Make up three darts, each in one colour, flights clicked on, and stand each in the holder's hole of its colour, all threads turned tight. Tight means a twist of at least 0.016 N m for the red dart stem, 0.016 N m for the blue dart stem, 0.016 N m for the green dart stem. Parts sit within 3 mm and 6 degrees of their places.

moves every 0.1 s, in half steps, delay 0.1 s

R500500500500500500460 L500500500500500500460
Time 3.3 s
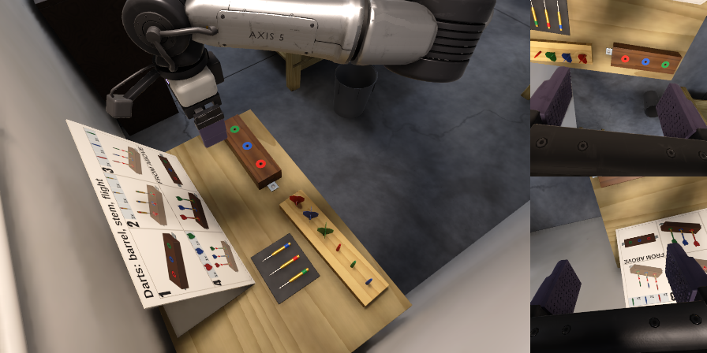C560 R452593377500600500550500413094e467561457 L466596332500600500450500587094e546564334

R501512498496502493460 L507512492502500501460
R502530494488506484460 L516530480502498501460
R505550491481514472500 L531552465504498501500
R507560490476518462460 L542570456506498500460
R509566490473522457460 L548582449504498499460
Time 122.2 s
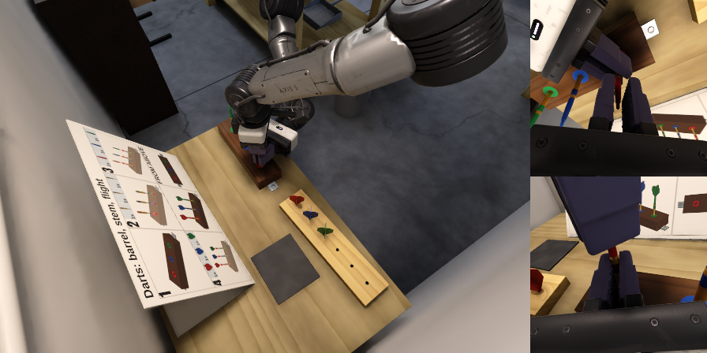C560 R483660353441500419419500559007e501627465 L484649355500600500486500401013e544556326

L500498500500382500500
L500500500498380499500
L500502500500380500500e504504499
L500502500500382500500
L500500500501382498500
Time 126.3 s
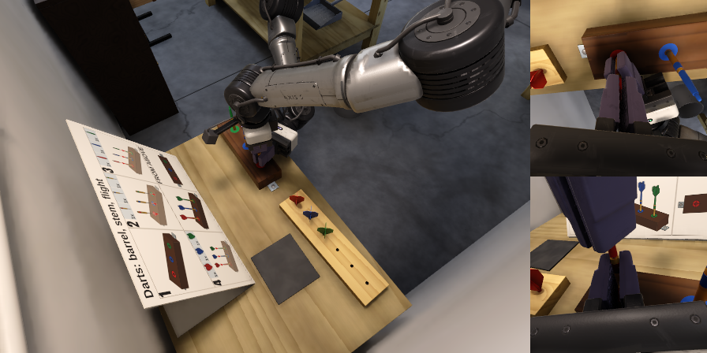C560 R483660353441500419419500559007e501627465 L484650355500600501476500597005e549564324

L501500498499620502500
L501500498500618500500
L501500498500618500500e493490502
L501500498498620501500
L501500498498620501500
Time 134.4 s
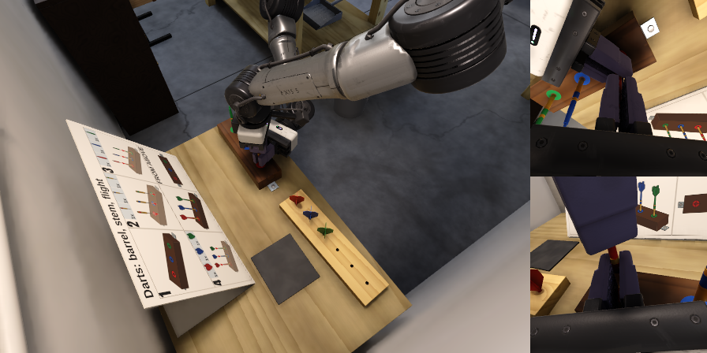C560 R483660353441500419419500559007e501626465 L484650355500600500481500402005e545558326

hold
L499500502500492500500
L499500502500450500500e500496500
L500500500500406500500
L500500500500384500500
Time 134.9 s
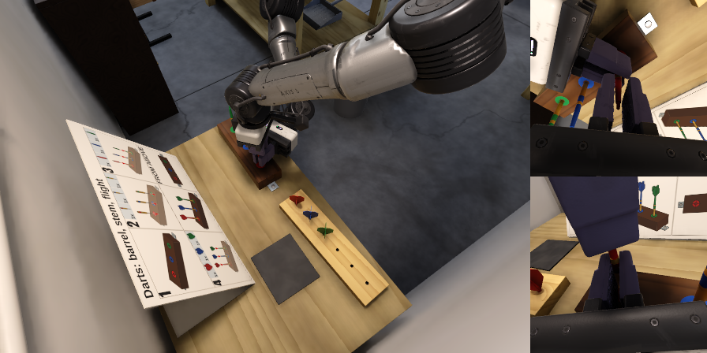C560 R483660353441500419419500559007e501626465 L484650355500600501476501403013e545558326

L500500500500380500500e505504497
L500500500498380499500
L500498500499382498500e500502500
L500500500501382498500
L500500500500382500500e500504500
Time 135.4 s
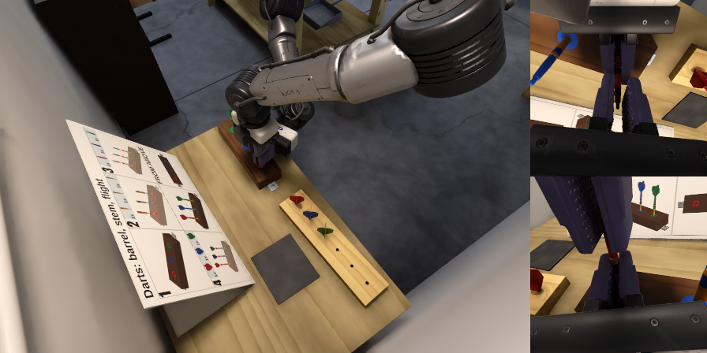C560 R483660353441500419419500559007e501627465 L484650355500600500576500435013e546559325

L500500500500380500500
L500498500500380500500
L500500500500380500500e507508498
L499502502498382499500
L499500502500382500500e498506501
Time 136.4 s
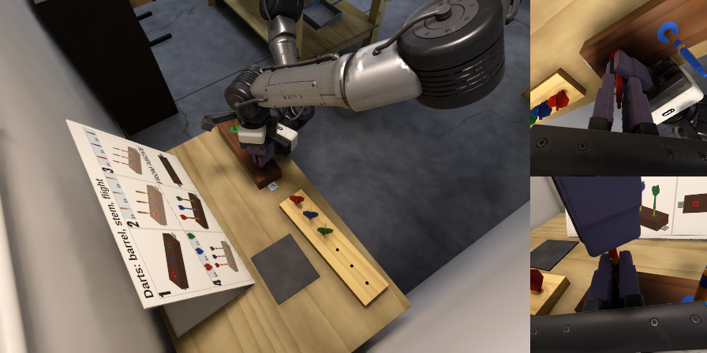C560 R483660353441500419419500559007e501627465 L484650355500600500504500600013e548563324

L502502501500382500500e504508499
L500500500500382500500
L500500500500380500500
L500500500501380498500e504510499
L500500500501382498500
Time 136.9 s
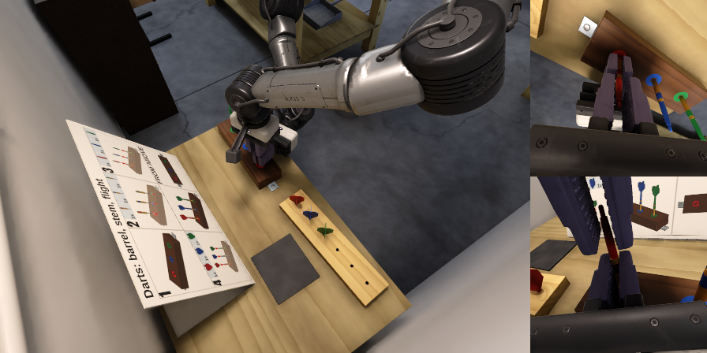C560 R482660353441500419419500559007e501627465 L484650355500600500411500546013e550566324

L500500500500382500500e504508499
L502502501498380499500
L500500500498388499487
L500500500500430500500
L500500500
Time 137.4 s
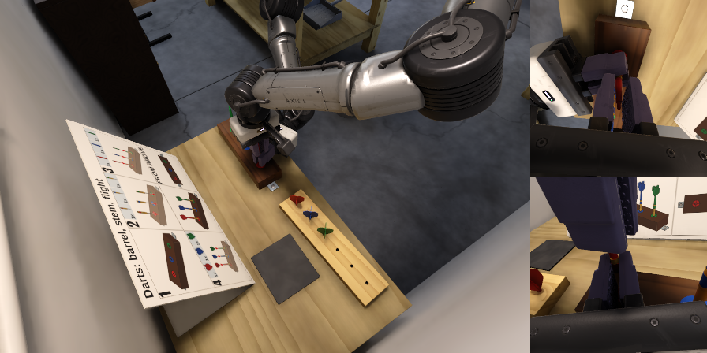C560 R482660353441500419419500559007e501627465 L484650355500600500418500442013e551569324

hold
L500500500500500500500
hold
hold
hold
L500500500500550500500e494488500
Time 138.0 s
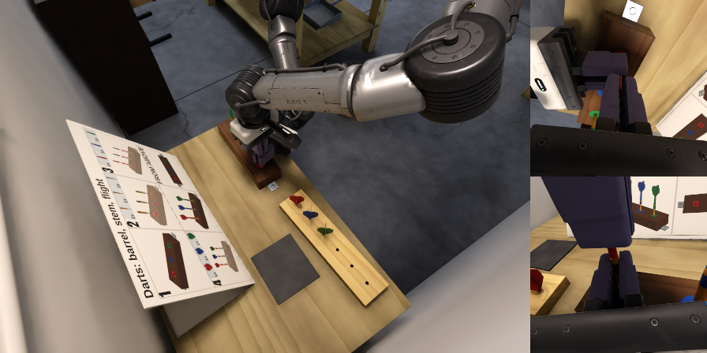C560 R483660353441500419419500559007e501627465 L484650355500600500425500434005e552570324

L500500500500600500500
L500500500500618500500
L500500500500618500500e494486500
L500500500500618500500
L500500500500620500500e491484502
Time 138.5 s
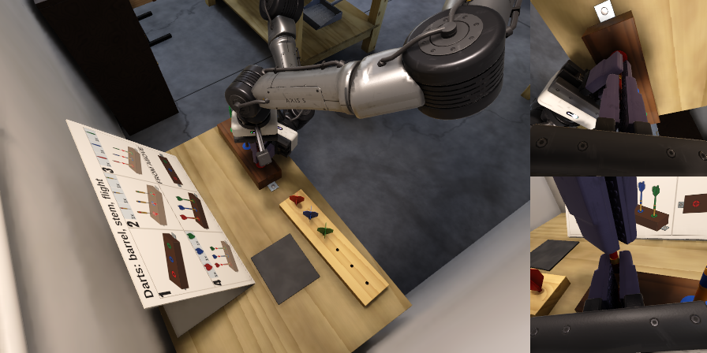C560 R483660353441500419419500559007e501627465 L484650355500600500400500498005e550567324

L500500500500620500500
L500500500500620500500
L502500501500618500500e496490501
L502500501500618500500
L500500500500620500500
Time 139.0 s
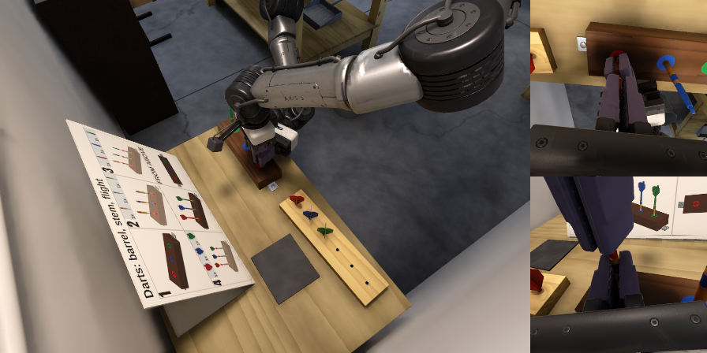C560 R483660353441500419419500559007e501627465 L484650355500600501455499589005e549564324

L501500498500620500500e496488501
L501500498500618500500
L501500498498618501500e493488502
L502500499498618501500
L501500498500620500500
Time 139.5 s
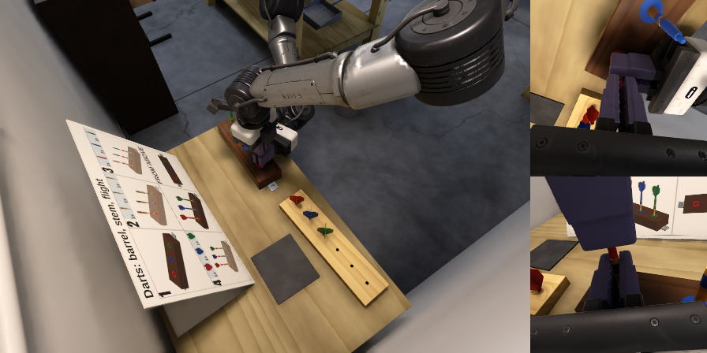C560 R483660353441500419419500559007e501627465 L484650355500600501569500572005e547562325

L501500498500620500500e493490502
L501500498500618500500
L501500498498618501500
L501500498499620502500e493492502
L501500498500620500500
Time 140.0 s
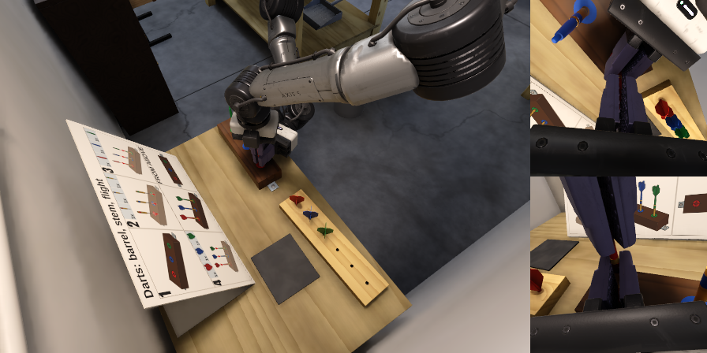C560 R483660353441500419419500559007e501627465 L484650355500600501595500470005e546560325

L501500498500620500500
L500500500499618502500e498492501
L501500498499618502500
L500500500500620500500
L500500500500612500510e495494503
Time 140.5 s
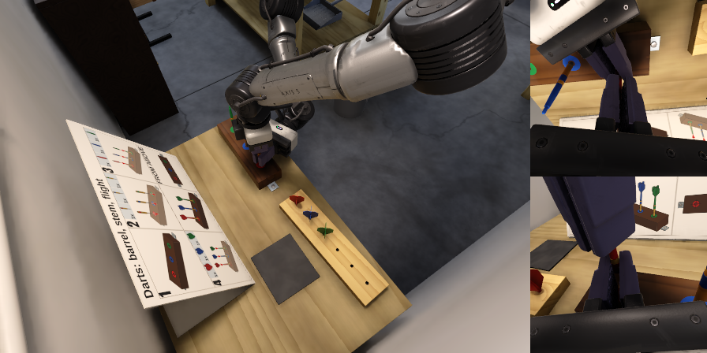C560 R482660353441500419419500559007e501627465 L484650355500600501514501401005e545558325

L500500500499570502508
hold
hold
L500498500500492500500
L500498500501452498500
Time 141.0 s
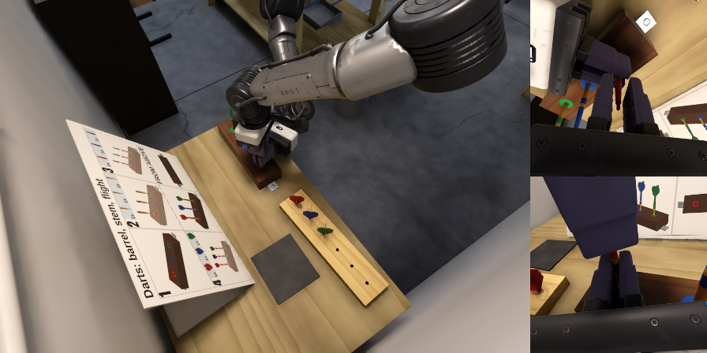C560 R482660353441500419419500559007e501626465 L484650355500600500461500408015e545557326

L500500500501408498500e502502499
L500502500500388500500
L500500500498386499500
L500500500498386499500e498502501
L500500500500384500500
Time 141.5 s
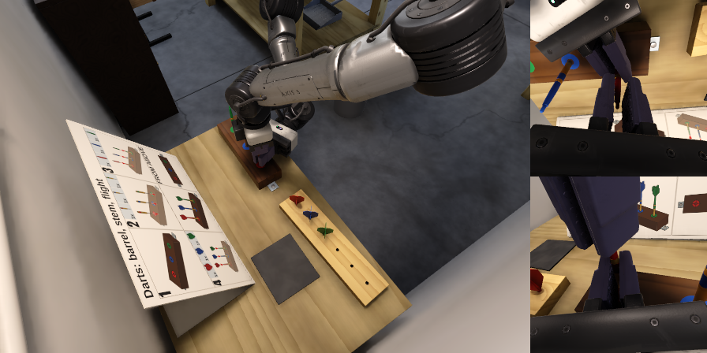C560 R483660353441500419419500559007e501627465 L484650355500600500538500407013e546559325

L500500500500384500500
L502500501501384498500e500506500
L499500502500386500500
L498498499500386500500
L500500500500386500500e504506499
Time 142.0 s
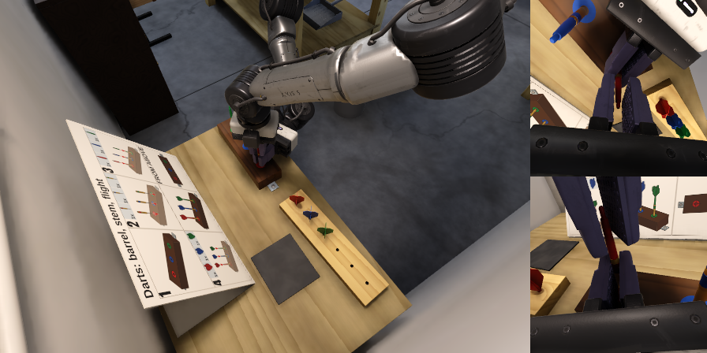C560 R482660353441500419419500559007e501628465 L484650355500600500599500490013e546560325

L500500500500384500500
L500502500501384498500
L502502501501386498500e500506500
L500500500500386500500
L500500500500384500500
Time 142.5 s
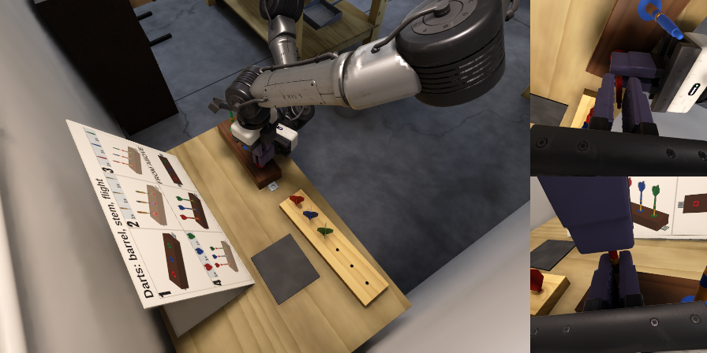C560 R483660353441500419419500559007e501627465 L484650355500600501556499583013e548562325

L500500500500384500500e504508499
L500500500498386499500
L500500500501386498500
L500500500500386500500e504508499
L500500500500384500500
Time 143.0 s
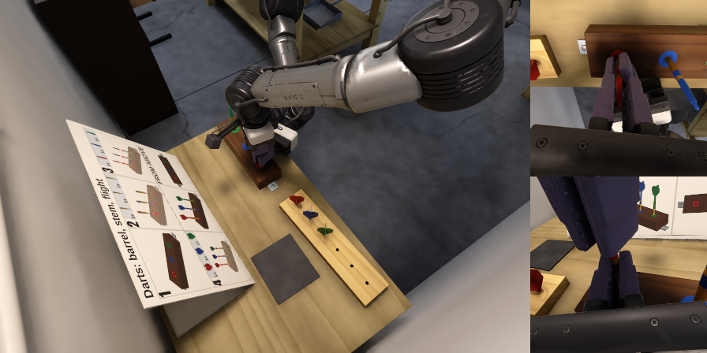C560 R482660353441500419419500559007e501627465 L484650355500600500453500588013e549565324

L500500500500392500487
L500500500500432500500e502502499
L500500500
hold
hold
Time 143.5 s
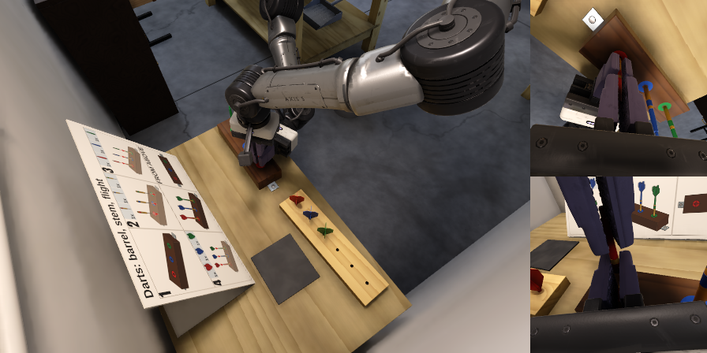C560 R483660353441500419419500559007e501627465 L484650355500600500406500534006e550566324

hold
hold
hold
L500500500500548500500
L500500500500598500500
L500500500500618500500e493490502
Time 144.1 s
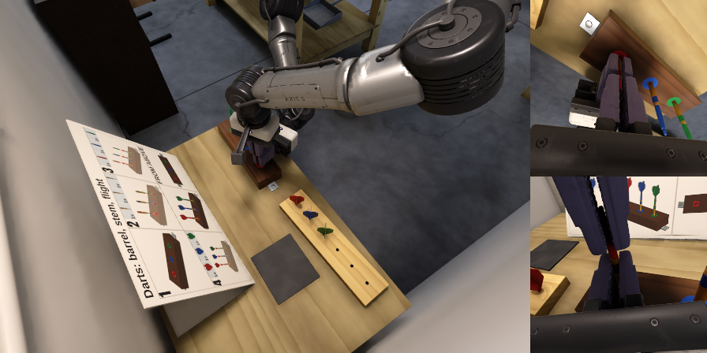C560 R483660353441500419419500559007e501627465 L484650355500600500412500547005e550566324

L500500500500618500500
L502500501500618500500e496488501
L502500501500618500500
L500500500500620500500e493490502
L501500498498620499500
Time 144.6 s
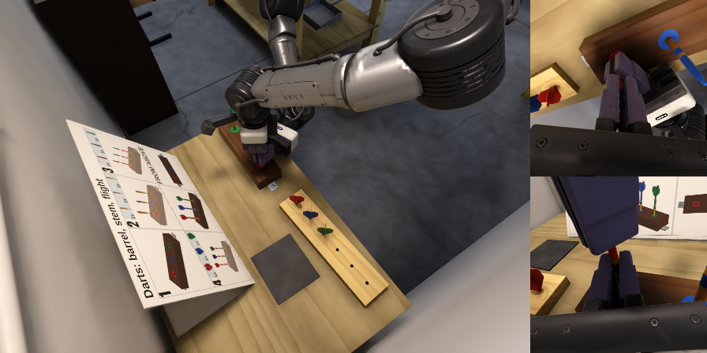C560 R483660353441500419419500559007e501627465 L484650355500600501514499599005e548564324

L501500498498618499500e496488501
L502500499500618500500
L501500498500618500500e493490502
L500500500499620502500
L500500500499620502500
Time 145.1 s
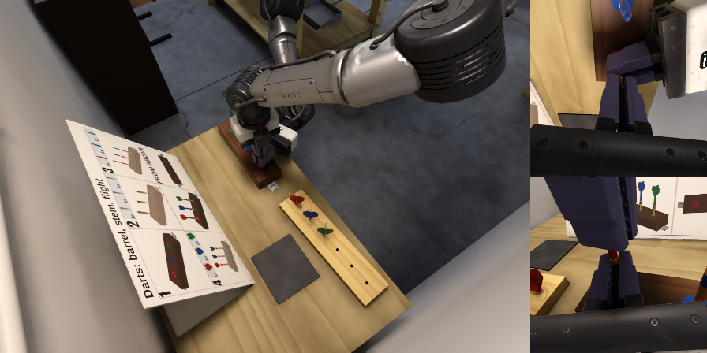C560 R482660353441500419419500559007e501627465 L484650355500600501595499532005e547561325

L500500500500618500500e491490504
L500500500500618500500
L500500500500620500500
L502500501500620500500e498494501
L500500500500618500500
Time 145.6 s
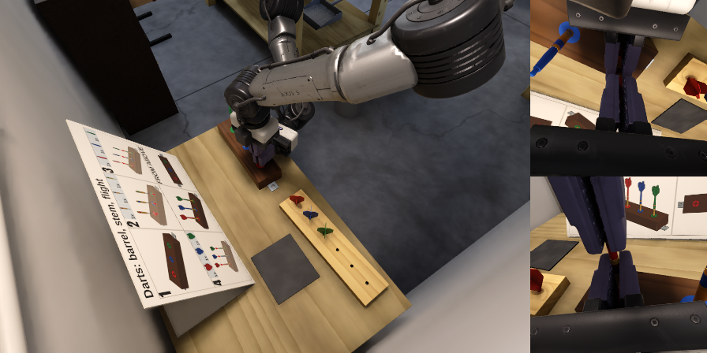C560 R483660353441500419419500559007e501627465 L484650355500600500570500428005e546559325

R500500500500500500500 L501502498500620500500e498494501
R500500500500500500517 L502502499502612501516
L502502499500570500500
hold
L501502498500504500500
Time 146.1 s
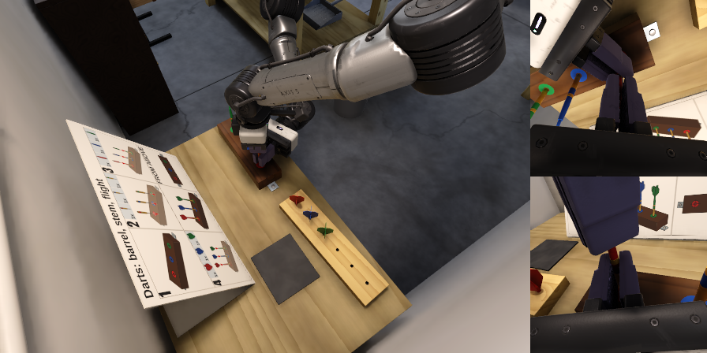C560 R483660353441500420420499559007e502627464 L484650355500600500492500400005e545558325

L500500500
R500500500
hold
hold
R515500521 L500484500500500500522e501484498
R526498545 L502466499500496500500e504470495
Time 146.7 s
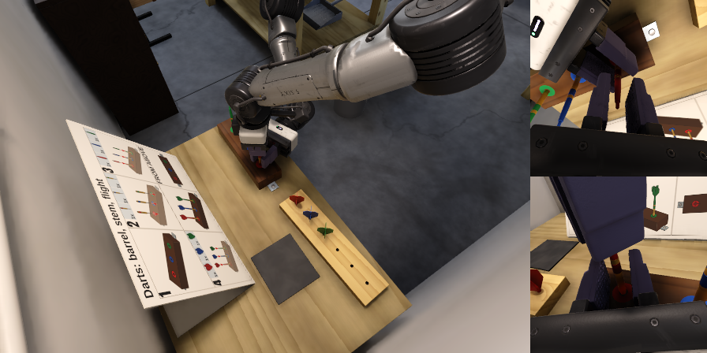C560 R483660353441500419419500559024e502627465 L484650355500600500490500400020e545558325

R521488573498496501500 L512456487500474500500e521468485
R505476589495494503500 L526458468500448500500
R486466598493492504500e450504608 L537476450500428500500
R477460600493492504500e444490607 L547498439500416500500
R471458600492492506500 L552514434500412500500
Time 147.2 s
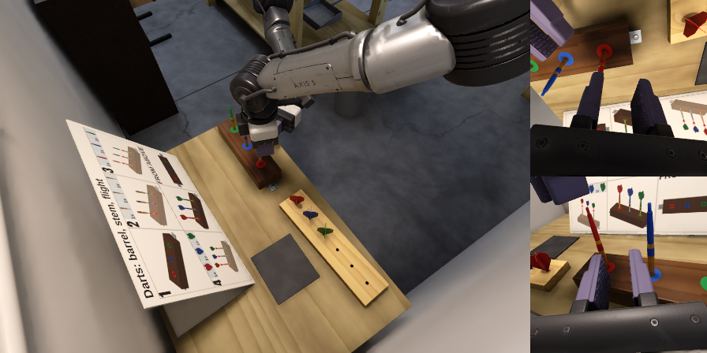C560 R485655373444497417417500556024e494633487 L489641349500600500525500403037e553551321

R469458599492490506500 L552518434500412500500
R471458600493490504500 L553520432500414500500
R469458599493492504500 L551520432500414500500
R472460596490492505500 L553520432501412498500e556508487
R475464586491492504500 L552520434501412498500e551504490
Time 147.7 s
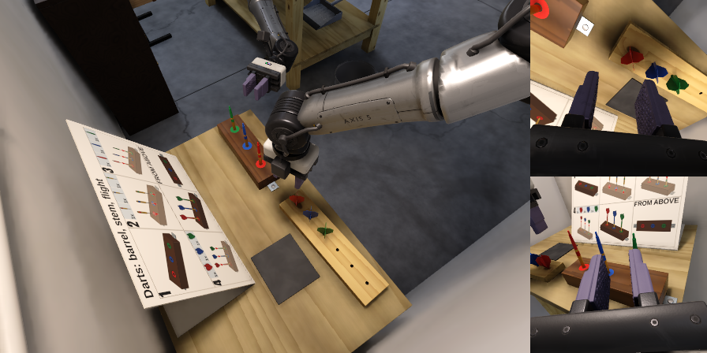C560 R478644400451490413413500549024e481627516 L504645330499600500588501453042e571554315

R479472567495494503500 L552522434498412499500e544504492
R485480544497496503500 L552528436498414499500e545514494
R494488521 L546532442500418500500e547530497
L537536450500426500500
L526534468500444500500
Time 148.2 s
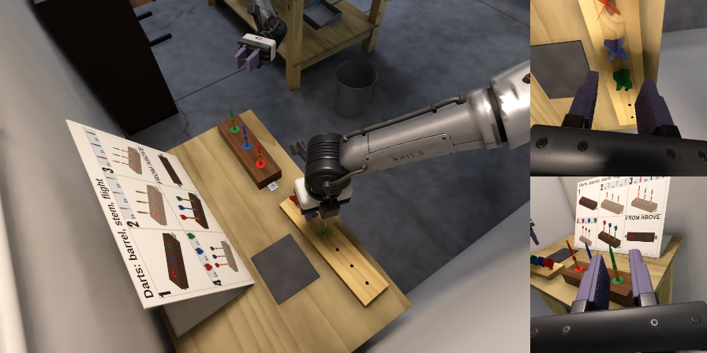C560 R473637416456485411411500545024e476619532 L517652313500600500595500532042e584558313

L511526482500464500500
L504516495500482500500
hold
hold
hold
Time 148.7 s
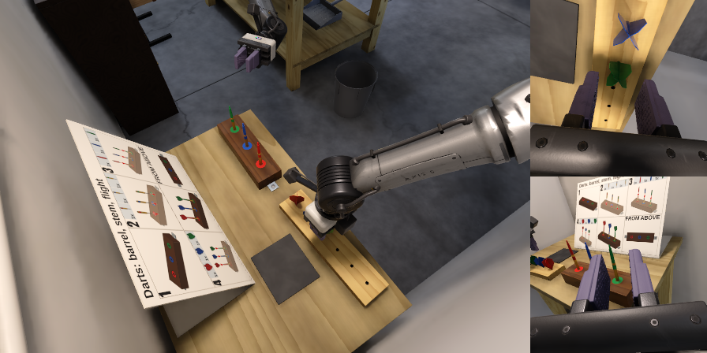C560 R473637416456485412411500545024e476619532 L521658308500600500580500559042e585562313

L500518500498502499500
L501538498
L500542500
L500534500
L500518500
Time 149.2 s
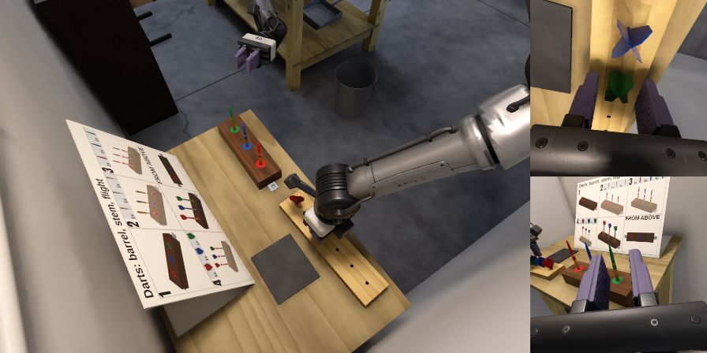C560 R473638416456485412411500545024e476619532 L521665308500600499581500559042e583565314

hold
hold
L500500500500500500479
L500500500
hold
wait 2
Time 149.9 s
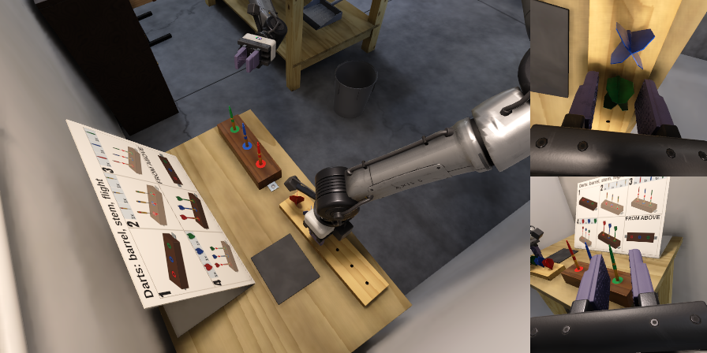C560 R473637416456485412411500545024e476619532 L521667308500600499581500559038e582567314

hold
hold
hold
L500482500
L498460501
L491436510500494500500
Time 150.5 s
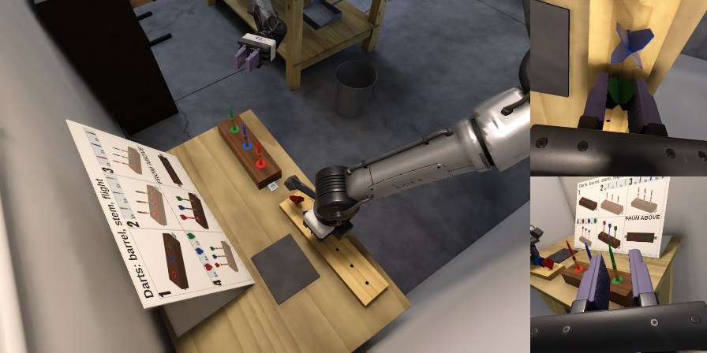C560 R473638416456485412411500545024e476619532 L521665308500600499581500559025e583566314

L482422526501486498500e508462494
L468426547501482498500e495464496
L454438566500480500500e477474500
L444450578500480500500e460478503
L441460583502480501500e444482507
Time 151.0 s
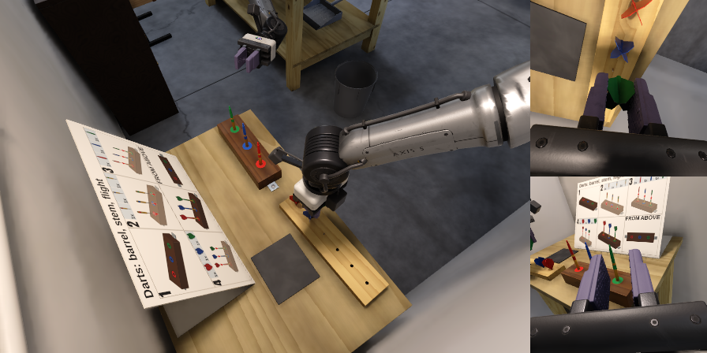C560 R473638416456485412411500545024e476619532 L514647318500600499573501568025e583558313

L440468585502478499500e436492511
L439472587501478498500e433494514
L439476587500480500500e428496519
L439478588500480500500e427498523
L439480587500480500500e423500528
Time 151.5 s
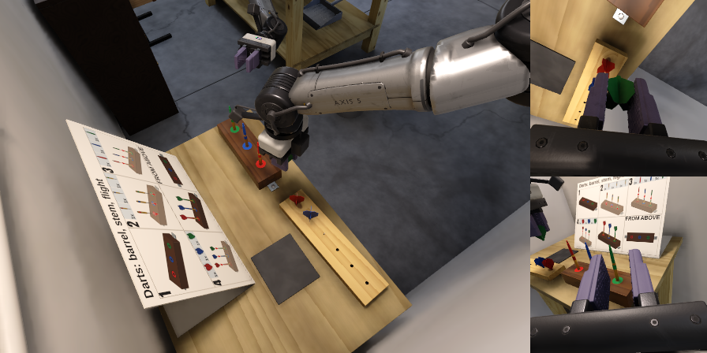C560 R473637416456485412411500545024e476619532 L498638341500600499558500581025e566555316

L438480586502480501500e424498532
L438480586502480501500e423496536
Re494500498 L437482588499480502500
L439486588500480500500
L438488586500480500500
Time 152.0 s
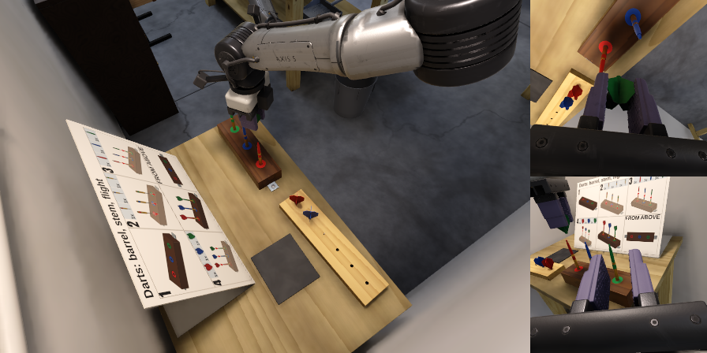C560 R473638416456485412411500545024e475619532 L481633365500600500541500591025e544554325

L441506581500480500500
L450520573499482502500
L467528549499486502500
L483530522500492500500
L494520505502496501500
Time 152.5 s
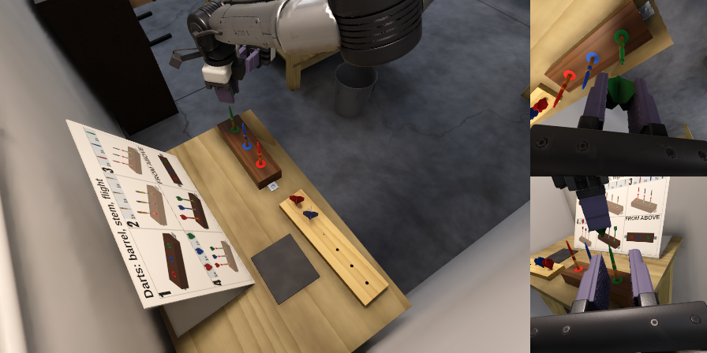C560 R473637416456485412411500545024e475619532 L467634384500600499526501597025e527559339

hold
hold
hold
L500504500
L499508498498498499500
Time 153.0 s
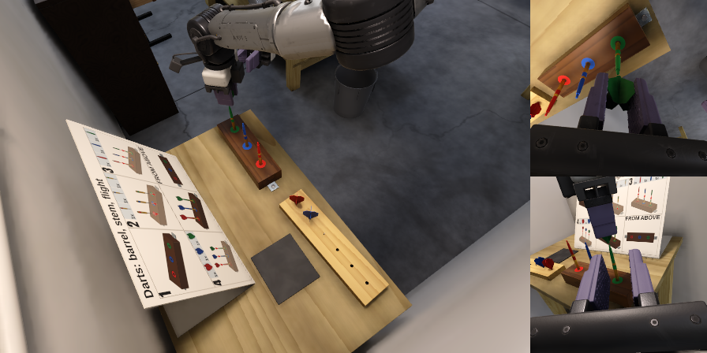C560 R473637416456485412411500545024e475619532 L466638385500600500523500597025e527561340

L499510498
L498510499
L500510500
L502512501
L504514501
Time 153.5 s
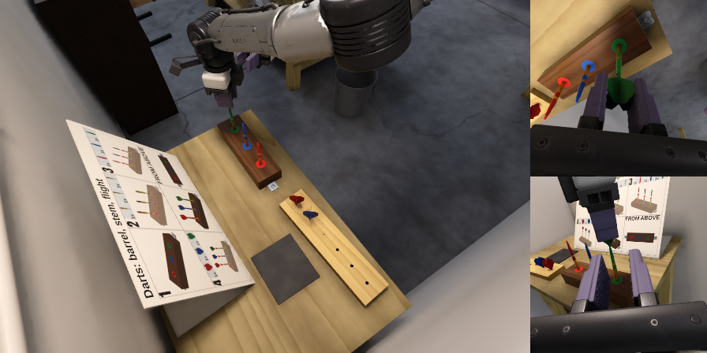C560 R473637416456485412411500545024e475619532 L465639385500600499522501597025e526562341

L504516501
L504518501
L504518501
R500500500 L504514501
L506514502
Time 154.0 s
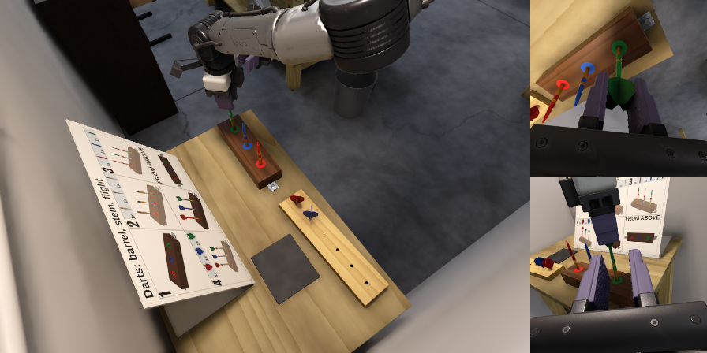C560 R473637415456485412411500545024e475619532 L465641385500600499522501597025e526563341

hold
hold
L504506501e500496500
L502500501500500500515e495492503
hold
L500500500
